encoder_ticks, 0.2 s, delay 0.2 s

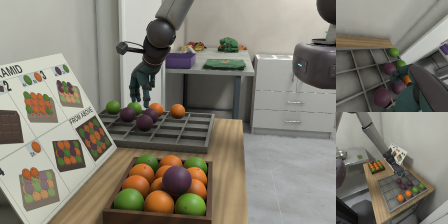R joints 3 51 5 101 96 -32 -52, 580 -77 953, -1 0 -100, 60 -80 0, 65, tips 15 7 125, 24 87 125, 7 87 125, -10 40 66, -21 39 60. Torso joints 830. Base. Camera 306 929 1205, 18 -95 -27, -98 -19 1
2086,2624,2104,3193,3138,1682,1453,65,15,7,125,24,87,125,7,87,125,-10,40,66,-21,39,60,830,0,0,2048

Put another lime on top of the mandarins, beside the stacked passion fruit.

2229,2696,2114,3033,3211,1713,1257,65,15,7,125,24,87,125,7,87,125,-10,40,66,-21,39,60,830,0,0,2048
